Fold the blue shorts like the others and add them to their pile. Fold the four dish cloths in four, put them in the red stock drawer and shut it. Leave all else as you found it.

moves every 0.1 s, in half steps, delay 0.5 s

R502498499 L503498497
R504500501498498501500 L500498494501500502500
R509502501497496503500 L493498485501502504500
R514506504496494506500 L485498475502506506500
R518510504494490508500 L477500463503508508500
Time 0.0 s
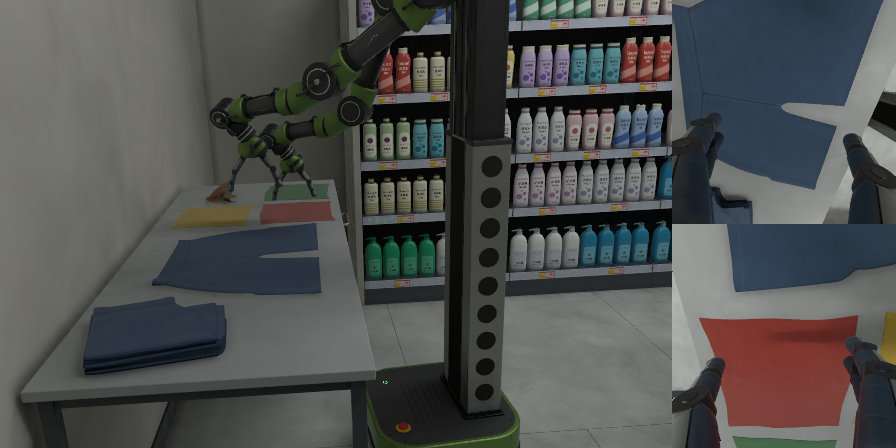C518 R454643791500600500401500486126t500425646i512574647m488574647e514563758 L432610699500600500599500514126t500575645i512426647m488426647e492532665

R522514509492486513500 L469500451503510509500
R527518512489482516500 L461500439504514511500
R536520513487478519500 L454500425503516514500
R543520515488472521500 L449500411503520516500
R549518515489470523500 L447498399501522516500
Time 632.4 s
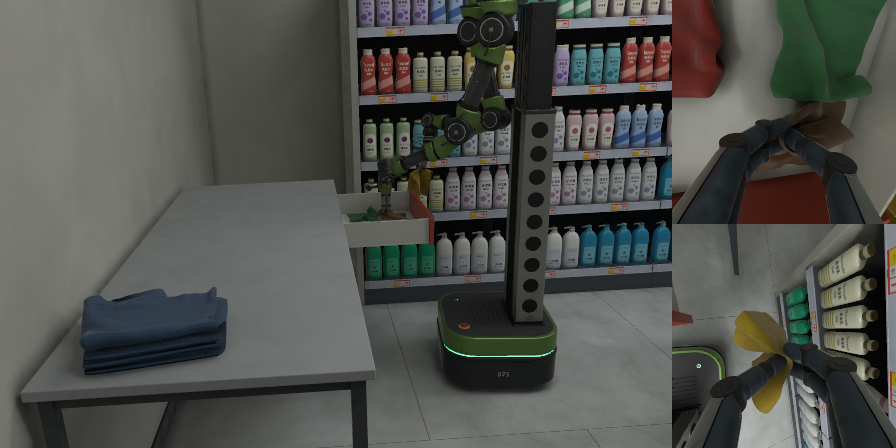C518 R595660956477590536499463593000t500495644i512508646m488508646e667593891 L545685877502596528494472596000t500507646i512496648m488495647e612592813

hold
hold
hold
hold
L502498499499496498500
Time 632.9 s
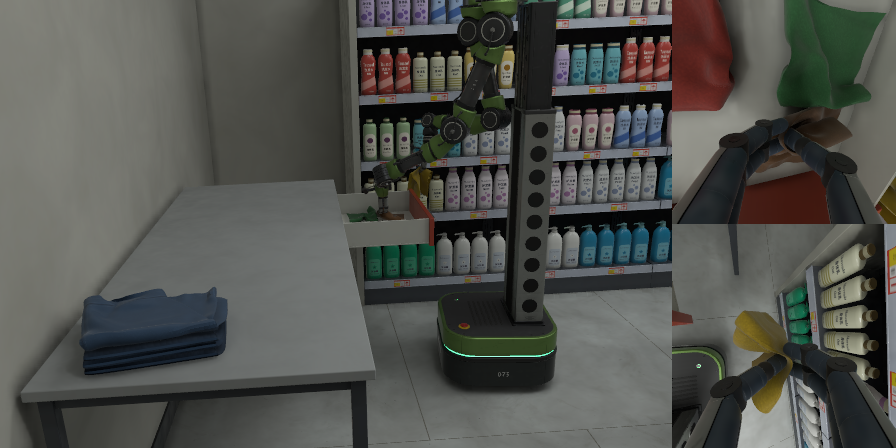C518 R595660956477590536499463593000t500495644i512508646m488508646e667593891 L542685874504594534493467594000t500507646i512496648m488495647e608591813

L502498499497492497500
L502498499496488495500
L504498499496486495500
L504498499496482493500
L506498498495478491500
L506498498494476489500
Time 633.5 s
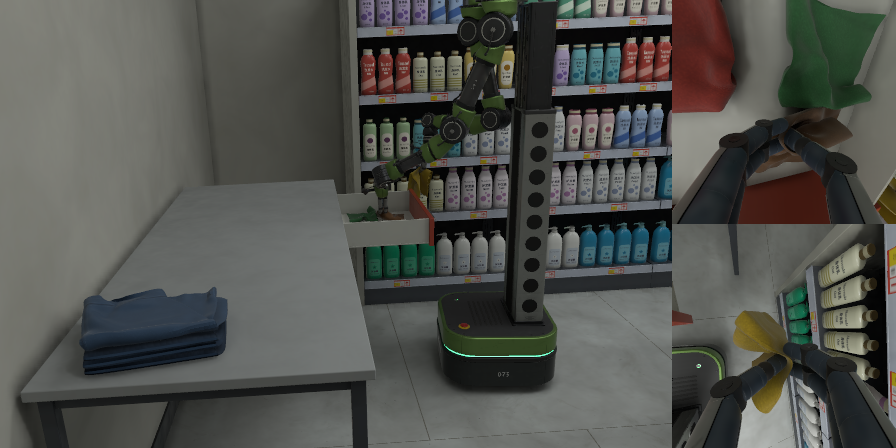C518 R595660956477590536499463593000t500495644i512508646m488508646e667593891 L542685874505594534492466594000t500506646i512496648m488495647e609591813

L504498499494474489500
L504498499494474489500
L504498499494472489500
L506498498494472487500
L504498499494472487500
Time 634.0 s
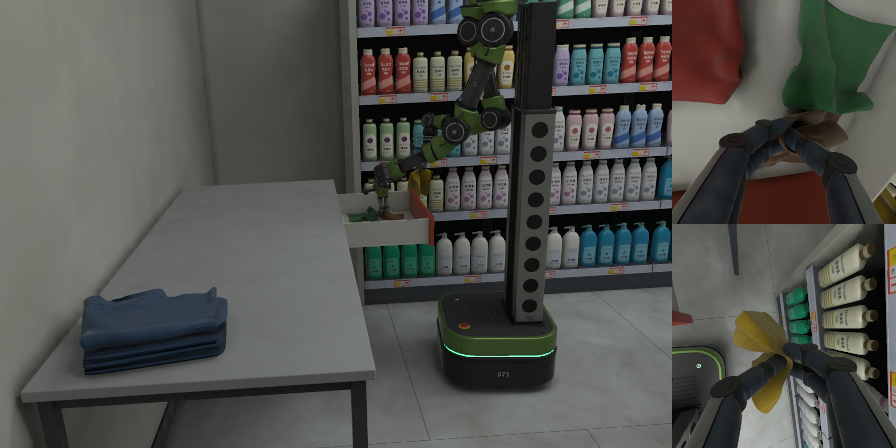C518 R595660956477590536499463593000t500495644i512508646m488508646e667593891 L542685873506595532479470593000t500506646i512496648m488495647e612592812

L504498499492474490500
L504498499492474490500
L504498499492474490500
L504498499494474489500
L504498499495478491500
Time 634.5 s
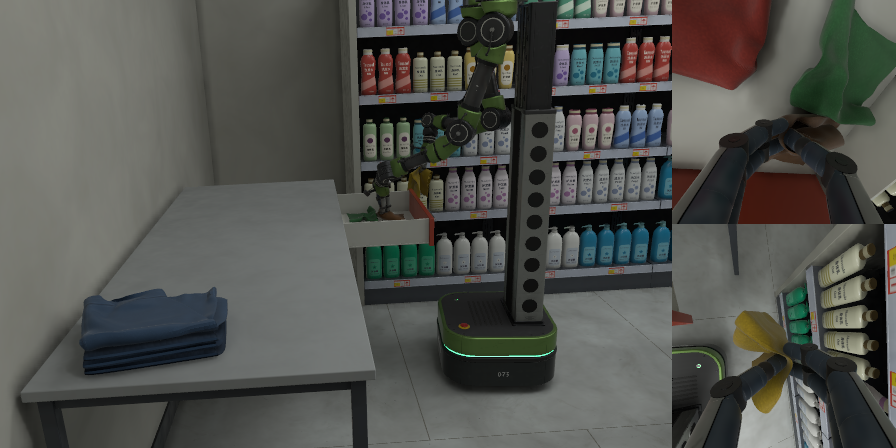C518 R595660956477590536499463593000t500495644i512508646m488508646e667593891 L543685873508595529459477588000t500506646i512496648m488495647e615593812

L504498499496480493500
L504498499496484493500
L502498499496488495500
L501498497497492497500
L502498499499494498500
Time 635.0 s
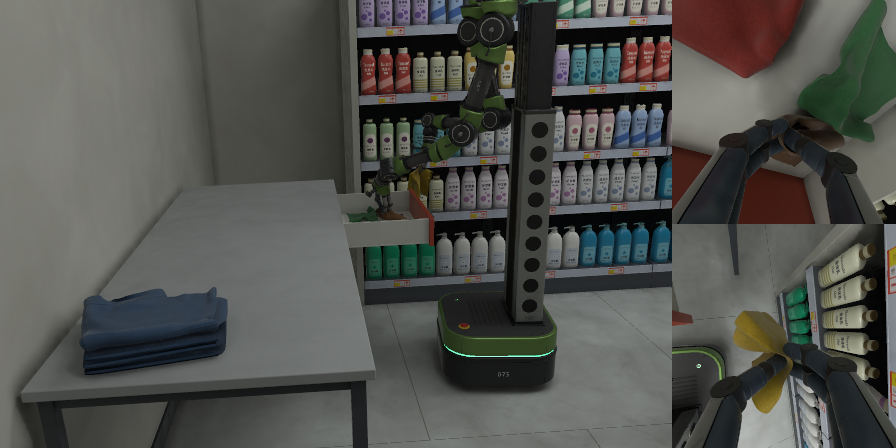C518 R595660956477590536499463593000t500495644i512508646m488508646e667593891 L544685873510596526442485580000t500506646i512496648m488496646e617594812

hold
hold
hold
L501500497500502500500
L501500497501504502500
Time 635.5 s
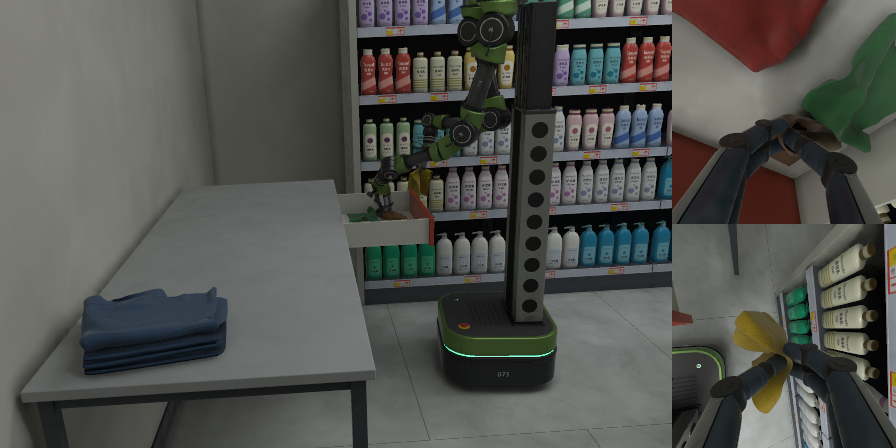C518 R595660956477590536499463593000t500495644i512508646m488508646e667593891 L544685873512596524434489575000t500506646i512496648m488496646e618594812

L501500497503508503500
L503500497504510505500
L505502496504514505500
L505502496506516506500
L504504494507518508500
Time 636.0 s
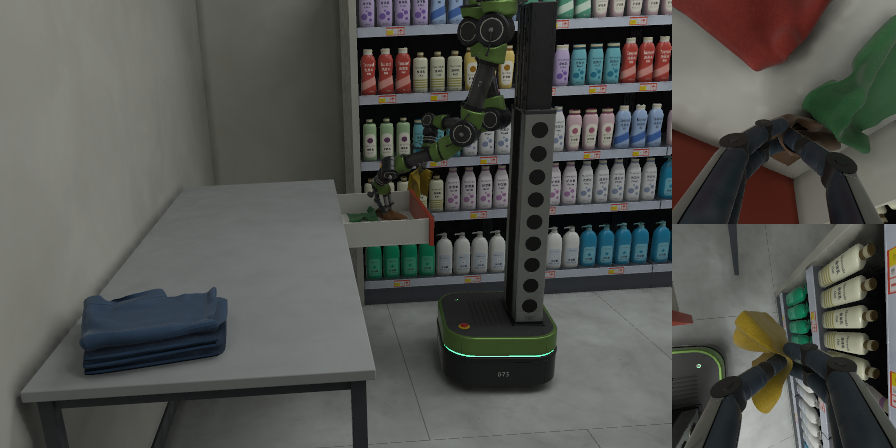C518 R595660956477590536499463593000t500495644i512508646m488508646e667593891 L544685873512596525434489574000t500506646i512496648m488496646e618594812

L504504494509520509500
L504506494509522509500
L504508494509524509500
L504508492509524509500
L504510492509524509500
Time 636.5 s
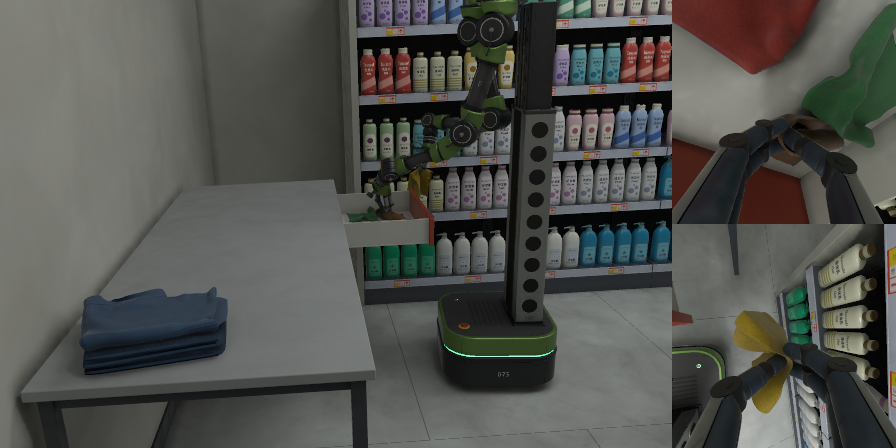C518 R595660956477590536499463593000t500495644i512508646m488508646e667593891 L544685872511596527442484580000t500506646i512496648m488496646e618594811

L504508492510524511500
L504508492510524511500
L504510494510524511500
L504512492508524510500
L504512492508524512500
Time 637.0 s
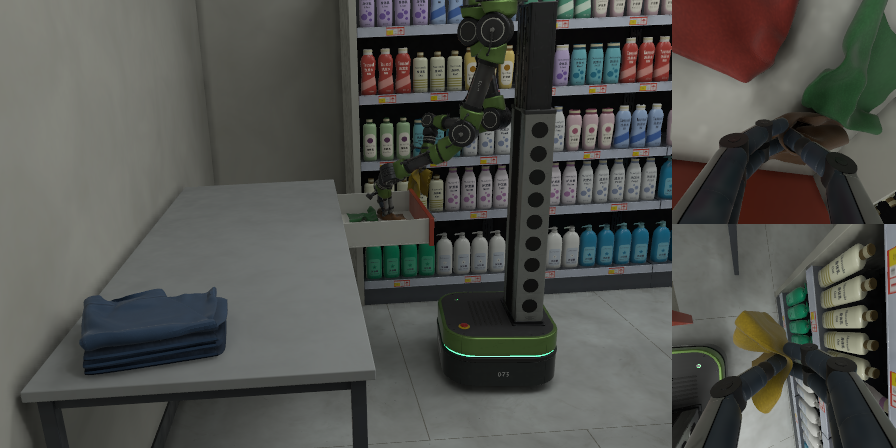C518 R595660956477590536499463593000t500495644i512508646m488508646e667593891 L545687871509595531457475587000t500506646i512496648m488495646e616594811

L504514492508522512500
L504514492508520510500
L504512492507518508500
L502510493507516508500
L504510494506514506500
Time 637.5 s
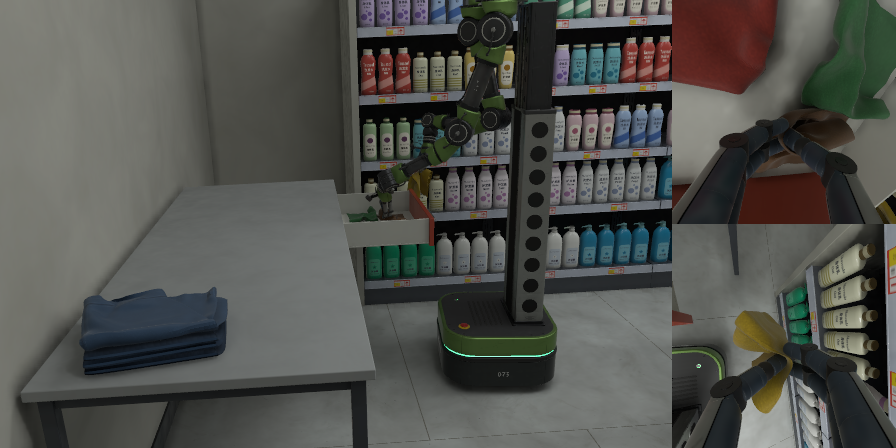C518 R595660956477590536499463593000t500495644i512508646m488508646e667593891 L545690870507593536475467591000t500506645i512496648m488495646e612593811

L503506495504512505500
L503506497503508503500
hold
L502500499501502502500
hold
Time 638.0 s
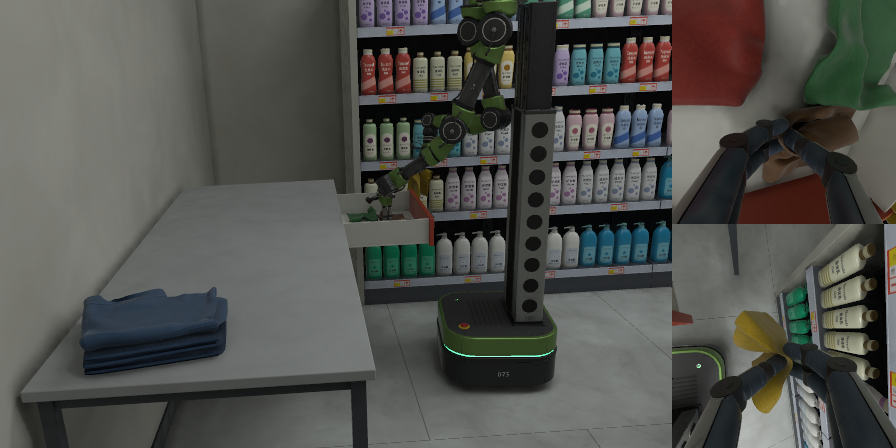C518 R595660956477590536499463593000t500495644i512508646m488508646e667593891 L546692869506592540489461591000t500506645i512497648m488495646e606590811

hold
hold
hold
Lt500473484i500523487m500520489
Lt500486492i500511493m500510495
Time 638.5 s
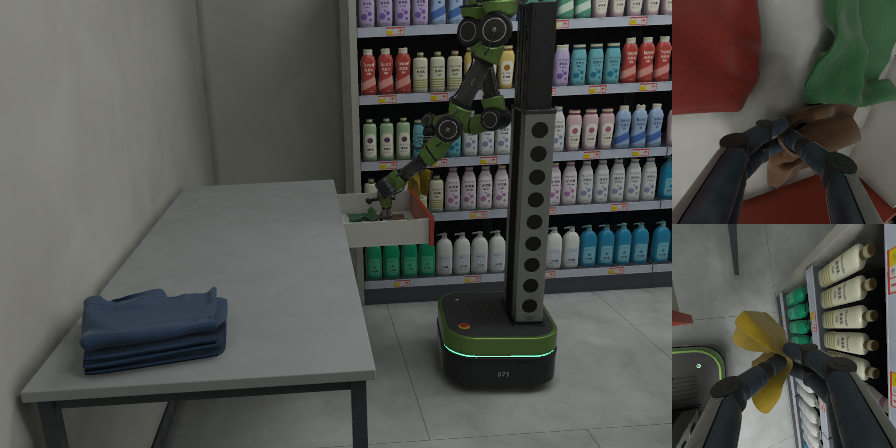C518 R595660956477590536499463593000t500495644i512508646m488508646e667593891 L546693869506591541493460591000t500506645i512497648m488495646e603589812

Lt500500499i500498498m500498499
Lt500506500i500493499m500494500
Lt500507500i500493499m500494500
Lt500507500i500493499m500494500
Lt500503500i500497500m500497500
Lm500499500
L501498497t500502500i500498500m500498500
L501498496i500498500
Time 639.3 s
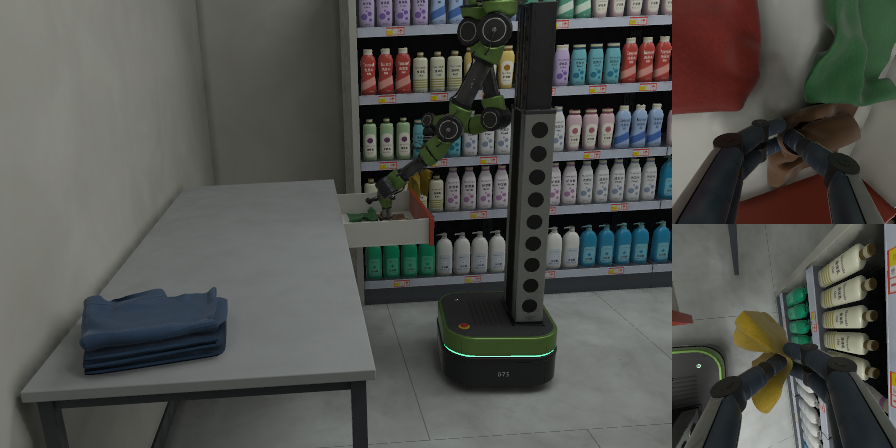C518 R595660956477590536499463593000t500495644i512508646m488508646e667593891 L546693869506591541493460591002t500510645i512491646m488491646e604589812

L502498493t500505500i500495500m500495500
L502496493
L502496493t500506500i500494500m500494500
L501494491
L501494491t500506500i500494500m500494500
L501494491
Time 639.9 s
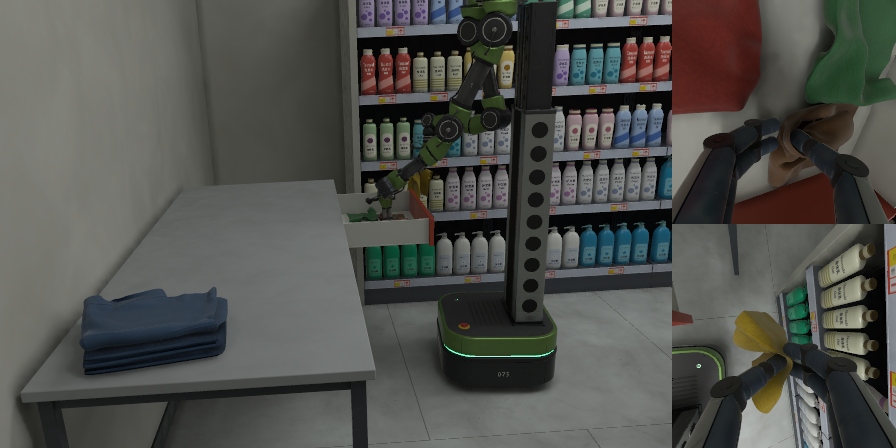C518 R595660956477590536499463593000t500495644i512508646m488508646e667593891 L546693868506591541493460591012t500515645i512486646m488486646e604590812

L501494491
L504490492499502503500
L502484493495504504500
L502476493492506507500
L503470495490508508500
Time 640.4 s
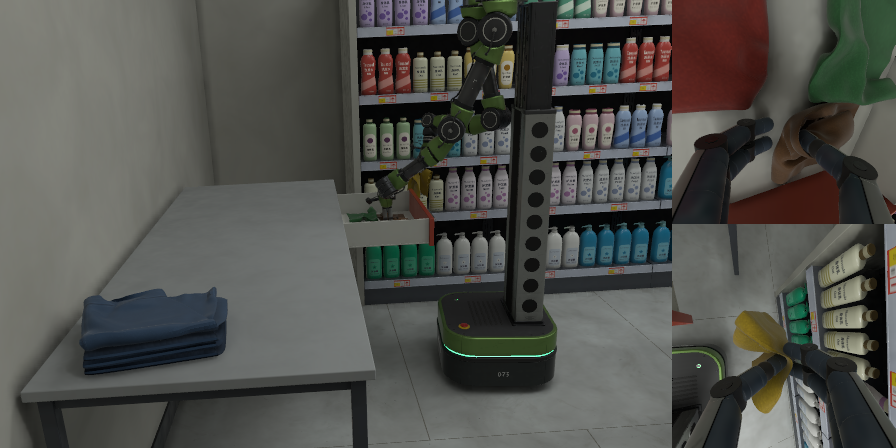C518 R595660956477590536499463593000t500495644i512508646m488508646e667593891 L546692866506591541493460591027t500523645i512479646m488479646e606590810

L504464494487510511500
L503460497485514511500t500498500i500501500m500501500
L504458501483518512500t500495499i500504499m500504499
L506458506483522512500t500499500i500501500m500501500
L511458513482524515500t500496499i500504499m500504499
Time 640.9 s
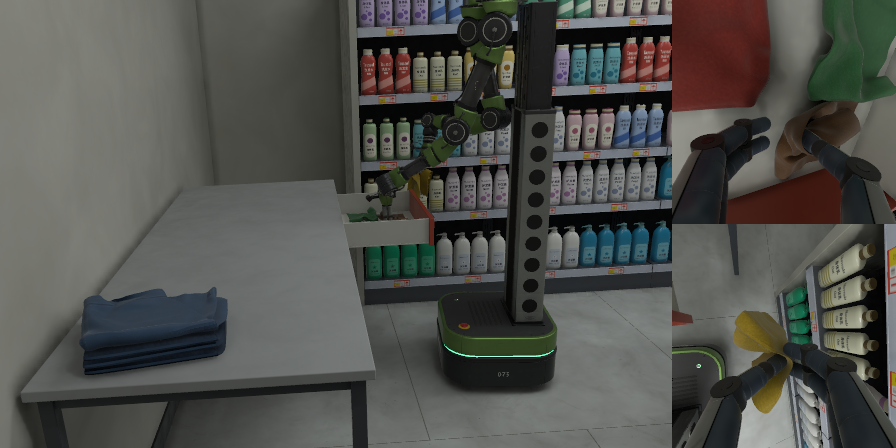C518 R595660956477590536499463593000t500495644i512508646m488508646e667593891 L546689865504593537497463593030t500524645i512477646m488477646e611593809

L516460522482526515500t500501501i500499501m500499501
L518462530482526515500
L522466533483526512500i500499501m500499501
L523472537485524511500
L522478535488520508500
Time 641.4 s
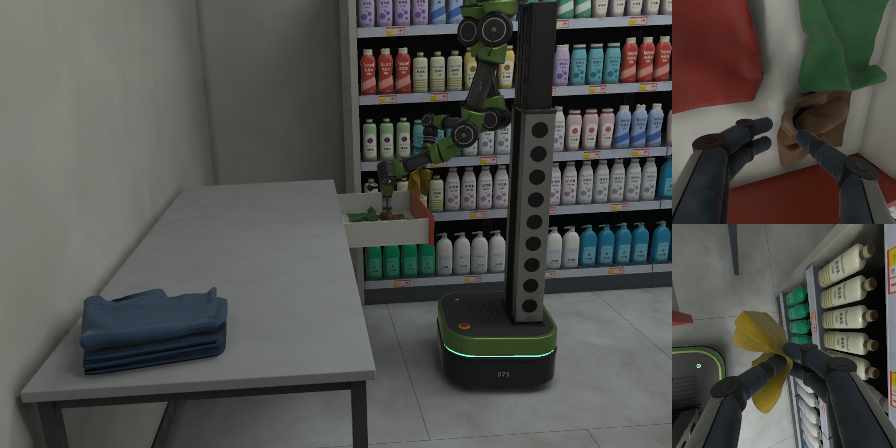C518 R595660956477590536499463593000t500495644i512508646m488508646e667593891 L547681865500597526512475596025t500521645i512479646m488479646e619595808

L520482534490516508500
L518486528492514507500t500499500
L514490523494510506500
L510494518495508504500
hold
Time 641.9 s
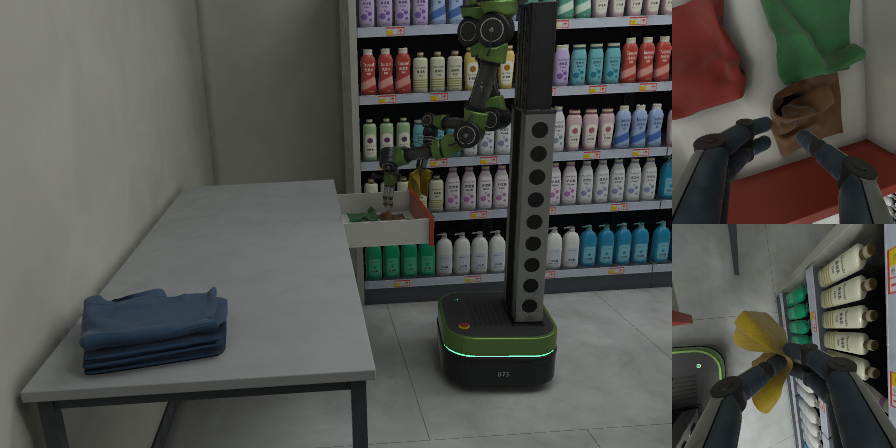C518 R595660956477590536499463593000t500495644i512508646m488508646e667593891 L551675872495599514530488595026t500522646i512479647m488479647e622595810

hold
hold
hold
L503498497
L506498498 B501500500
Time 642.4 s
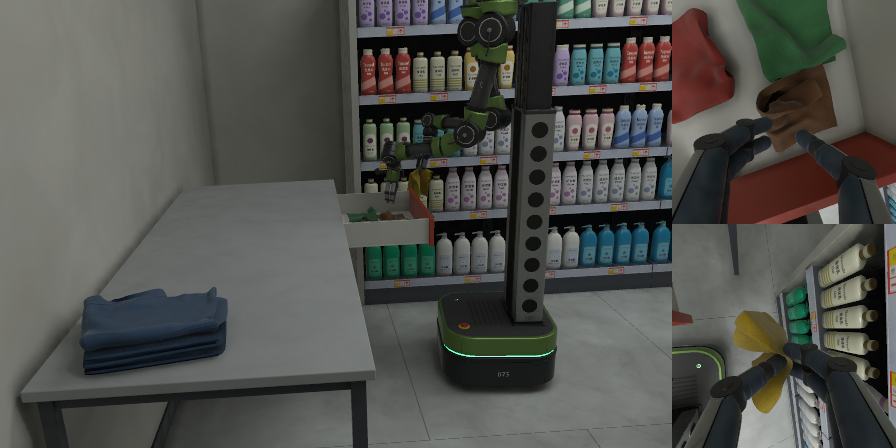C518 R595660956477590536499463593000t500495644i512508646m488508646e667593891 L553673877492599510537494593025t500521646i512479647m488479647e622595812

L509500497 B503500500
L514500497 B506499500
L516500499 B507499500
L520500497 B508500500
L525498498 B510500500
L530498496 B512500500
L532498496 B513500500
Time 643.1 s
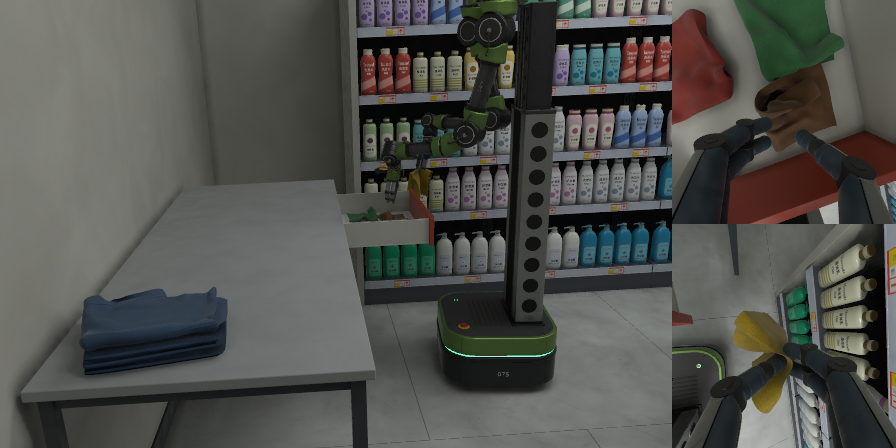C518 R594660956477590536499463593000t500495644i512508646m488508646e666593891 L553673876492599510538494592025t500521646i512479647m488479647e622595812

L535500497 B513500500
L539500496 B514499500
L540500495 B515499499
L542498494 B516500499
L544500494 B516500500
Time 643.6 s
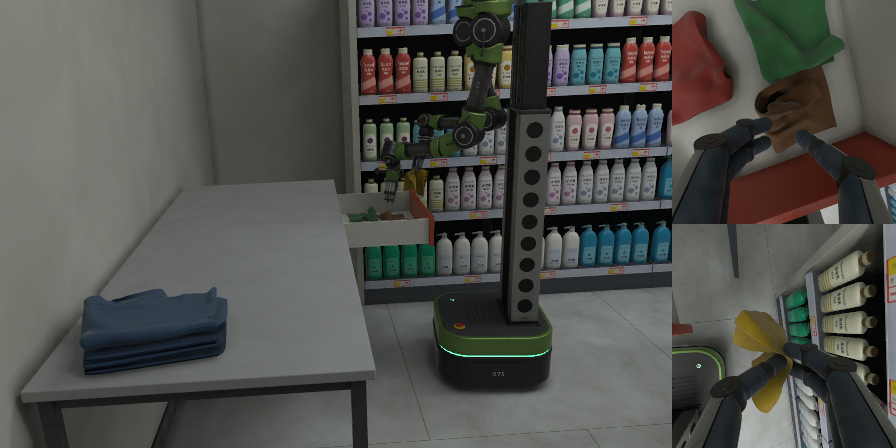C518 R588660957477590536499463593000t500495644i512508646m488508646e660593892 L552673877492599510538494592025t500521646i512479647m488479647e620596810

L544498494 B516500500
L544500494 B516499500
L545498496 B516499500
L543500496 B516499500
L543500496 B515500500
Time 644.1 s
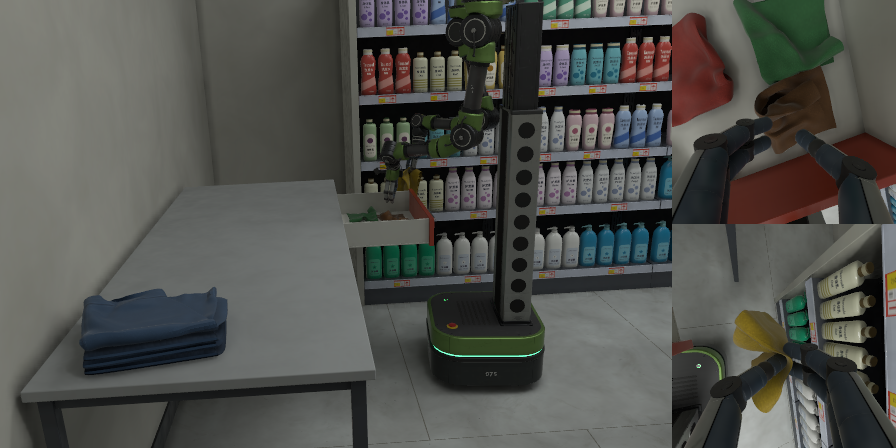C518 R581660958477590536499463593000t500495644i512508646m488508646e652593892 L552673877492599510538494592025t500521646i512479647m488479647e618597807

L540498495 B515500500
L539498496 B514500500
L534498495 B512500500
L532500496 B511500500
L530500496 B510500500
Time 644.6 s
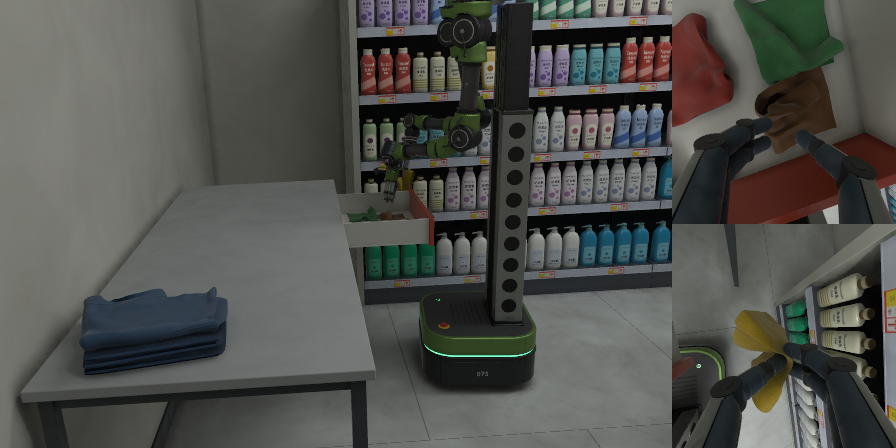C518 R572660959477590536499463593000t500495644i512508646m488508646e643593893 L552673877492599510538494592025t500521646i512479647m488479647e616598804

L527498497 B508499500
L520500497 B506499500
L518500498 B505500500
B504500500
L508498497
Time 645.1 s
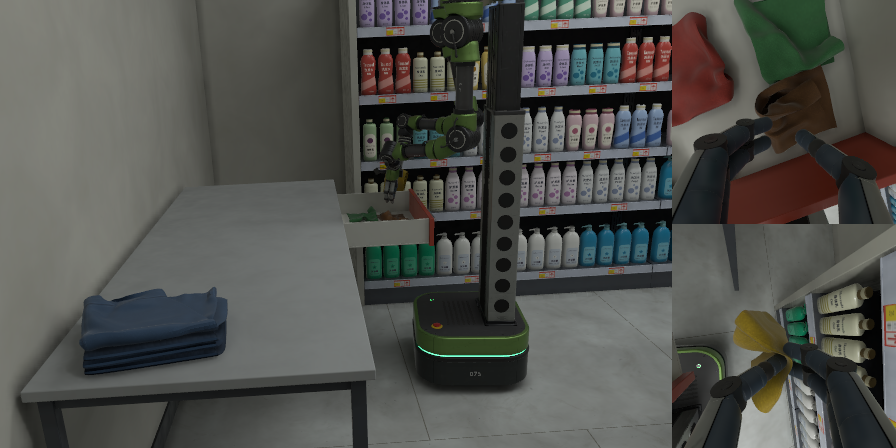C518 R565660959477590536499463593000t500495644i512508646m488508646e637593894 L552673877492599510538494592025t500521646i512479647m488479647e614597800

hold
hold
hold
hold
hold
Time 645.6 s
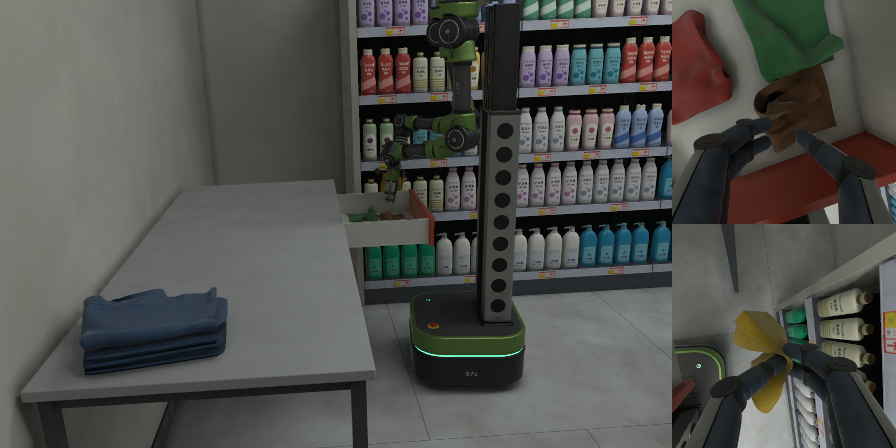C518 R562660960477590536499463593000t500495644i512508646m488508646e634593894 L553673877492599510538494592025t500521646i512479647m488479647e613597799

hold
hold
L500500500498502501500
L501500502499506503500t500501500
L501502504497510505500
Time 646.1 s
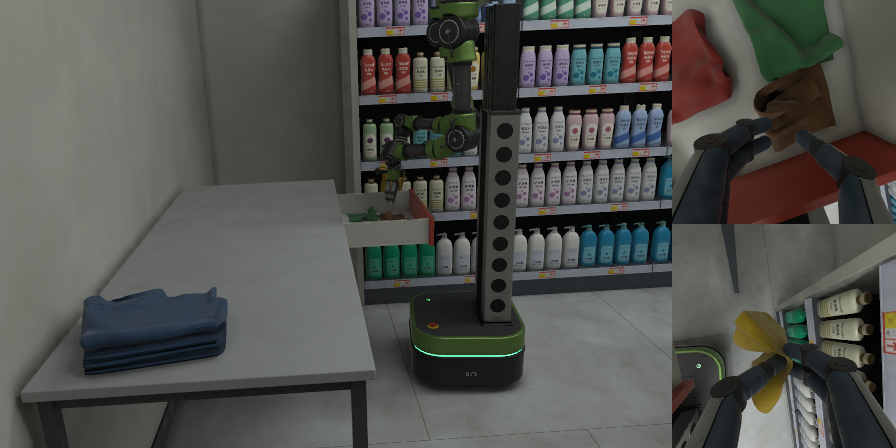C518 R562660960477590536499463593000t500495644i512508646m488508646e634593894 L553673877492599510538494592025t500521646i512479647m488479647e613597799

L500504506496514506500m500499500
L499506509492520507500
L497506511491524509500t500501500i500499500
L499508511489528510500
L498508513487532513500t500501500i500498500m500499500
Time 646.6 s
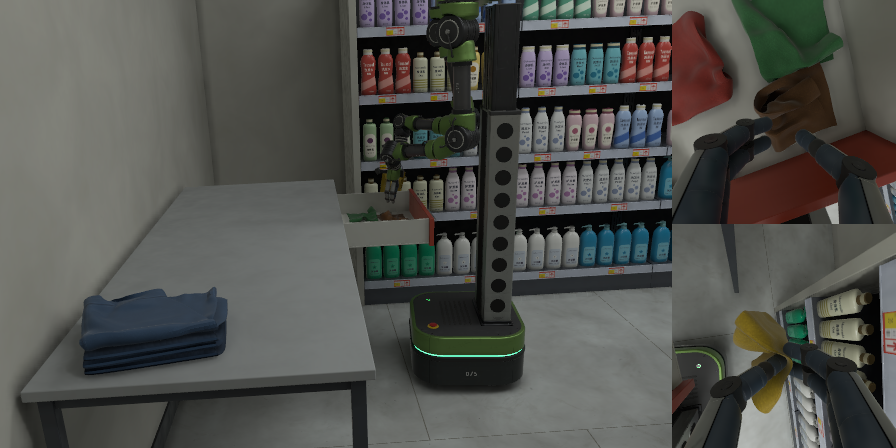C518 R562660960477590536499463593000t500495644i512508646m488508646e634593894 L553673877492599509540495591026t500522646i512479647m488479647e613597799

L498508513487534513500t500501500
L499508515487536513500t500501500m500499500
L498510513487536513500t500501500m500499500
L496510514488536515500t500501500i500499500m500499500
L498510513488534515500t500501500
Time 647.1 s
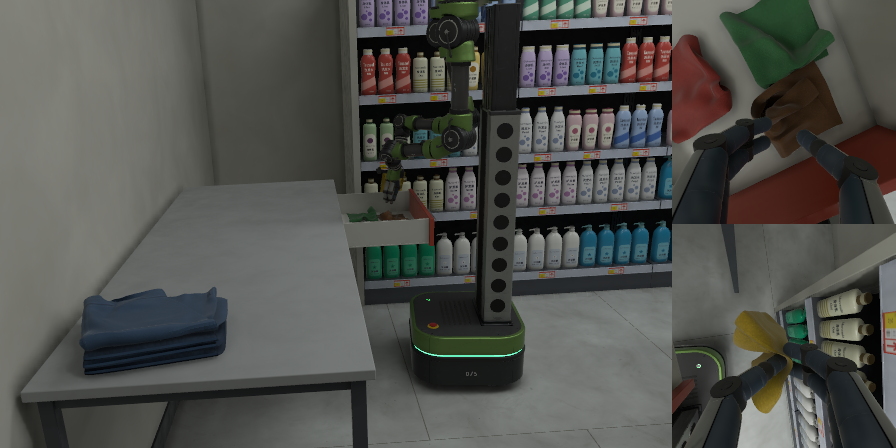C518 R562660960477590536499463593000t500495644i512508646m488508646e634593894 L552675879486599504555504583028t500523646i512478647m488478647e609597802

L499508515488534515500t500502500i500498500m500498500
L498510513485534513500
L498510513485536513500
L498510513485536513500
L498508513487536513500t500501500i500499500m500499500
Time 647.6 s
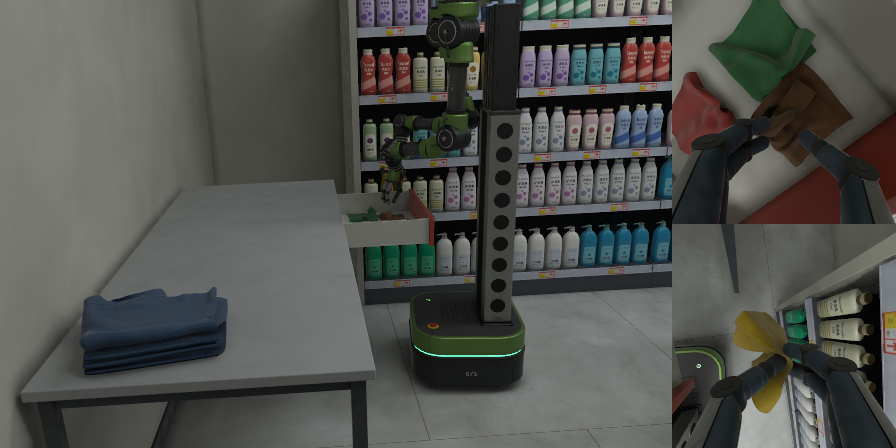C518 R562660960477590536499463593000t500495644i512508646m488508646e634593894 L551677882477597500573517566030t500524646i512477647m488477647e605597807

L498508513487532513500
L497508511489528512500
L499508509491524509500
L500506506492520507500
L500504506494516506500
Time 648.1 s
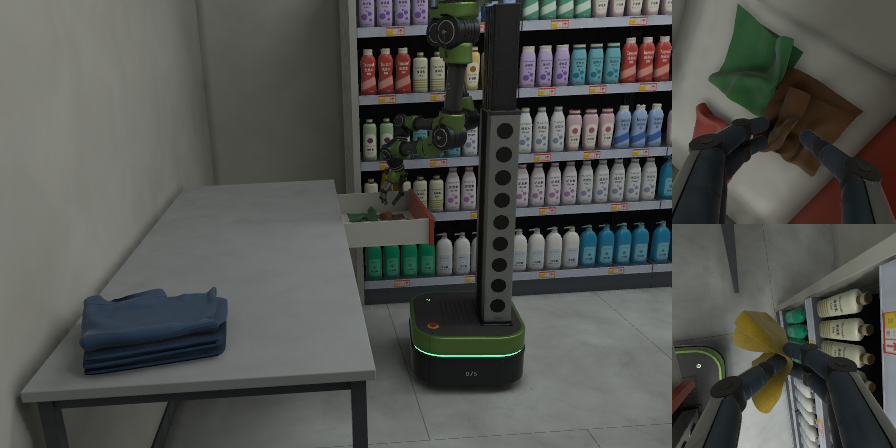C518 R562660960477590536499463593000t500495644i512508646m488508646e634593894 L551679885467594497585531544034t500526646i512475647m488475647e602597811

L501502504496512506500
L503500501499508503500
L502500499
hold
hold
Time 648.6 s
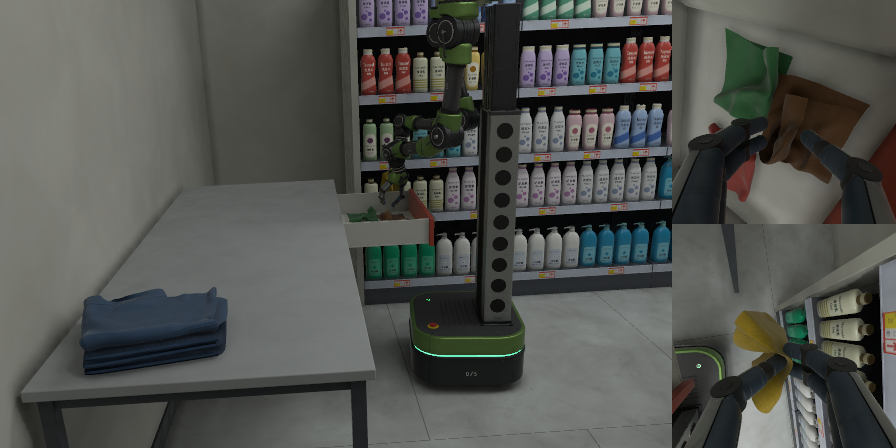C518 R562660960477590536499463593000t500495644i512508646m488508646e634593894 L550680887461592497588539526035t500527646i512475647m488475647e601597815

hold
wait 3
L499500498
hold
hold
L501498497
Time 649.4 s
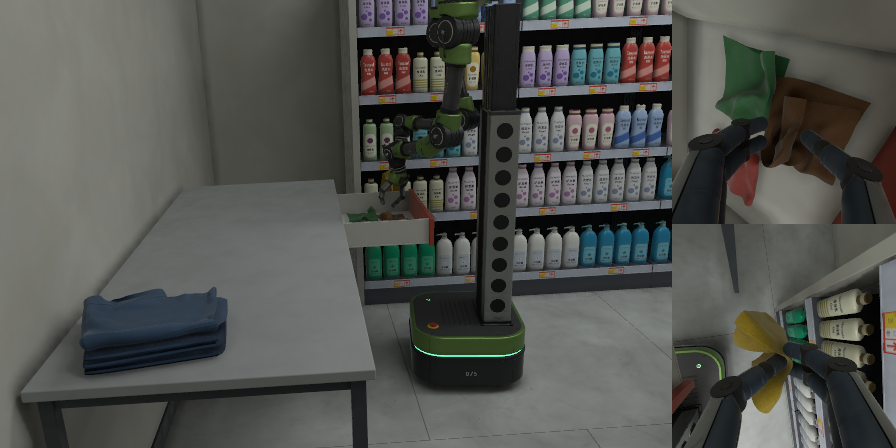C518 R562660960477590536499463593000t500495644i512508646m488508646e634593894 L550681887460591498589540523035t500527646i512475647m488475647e601597815

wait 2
L504502499
L506506500
L508512499499500503500
L510516499
L510522499
L508526499501500502500
L504528499
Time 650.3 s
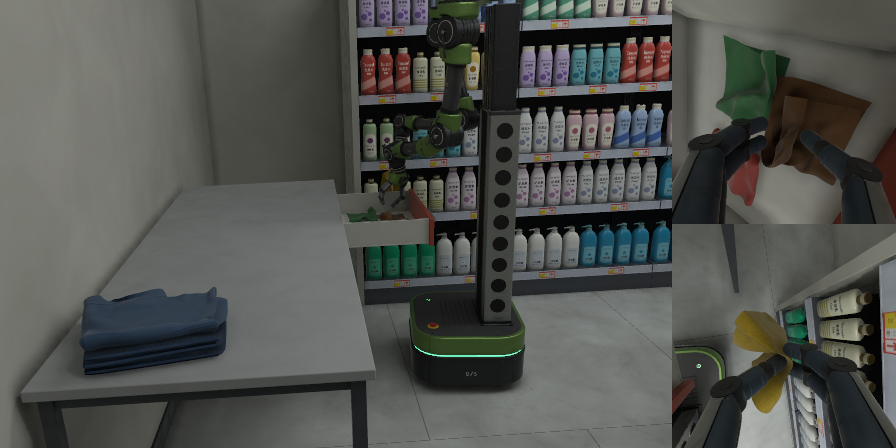C518 R562660960477590536499463593000t500495644i512508646m488508646e634593894 L550681887460591498589540523035t500527646i512475647m488475647e601597815

L500528500
L497526499
L496524499
L496518499
L496514499
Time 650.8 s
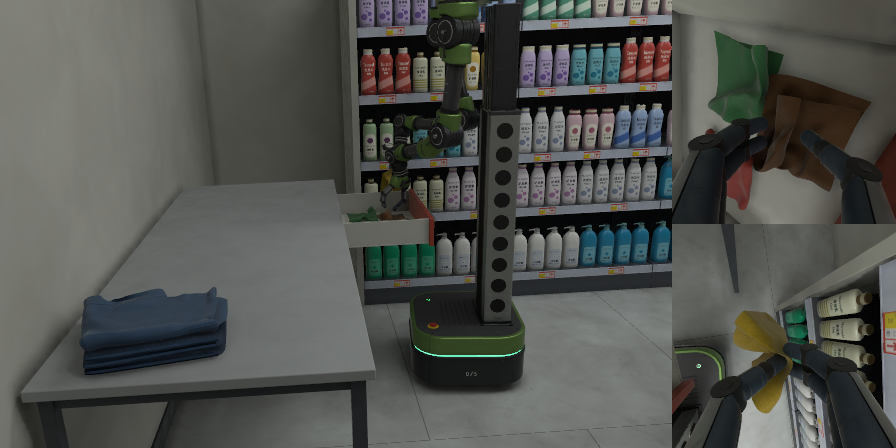C518 R562660960477590536499463593000t500495644i512508646m488508646e634593894 L551686887458591497588541523035t500527646i512475647m488475647e601597816

hold
hold
hold
Lt500495500i500505500m500505500
Lt500494500i500506500m500506500
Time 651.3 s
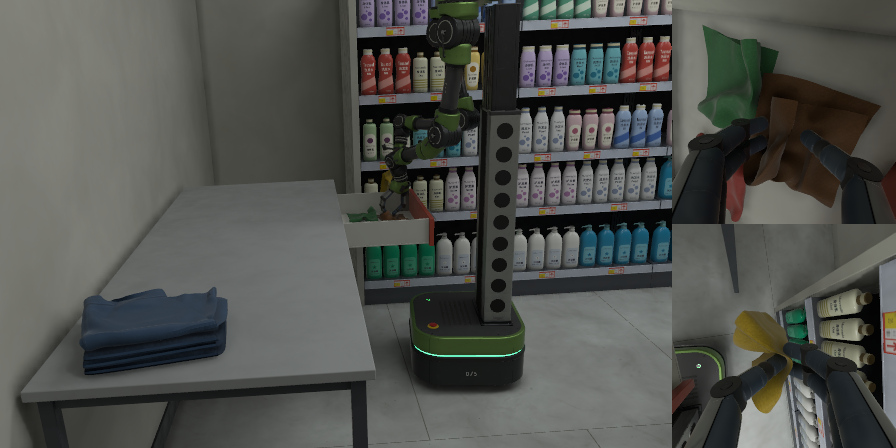C518 R562660960477590536499463593000t500495644i512508646m488508646e634593894 L550690887458591498588541523035t500527646i512475647m488475647e599596818

hold
Lt500494500i500506500m500506500
Lt500494500i500506500m500506500
Lt500494500i500506500m500506500
Lt500494500i500506500m500506500
Lt500494500i500506500m500506500
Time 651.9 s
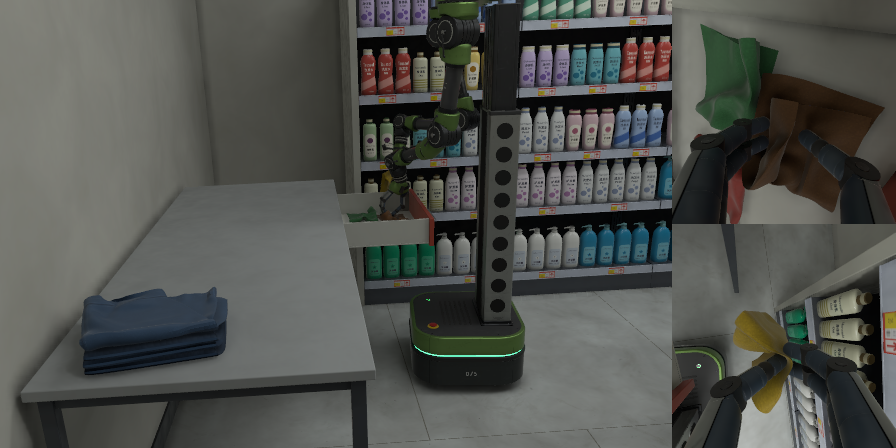C518 R562660960477590536499463593000t500495644i512508646m488508646e634593894 L550691887458591498588541523027t500522646i512479647m488479647e599596818

Lt500494500i500506500m500506500
Lt500494500i500506500m500506500
Lt500494499i500506499m500506499
Lt500494499i500506499m500506499
Lt500494500i500506500m500506500
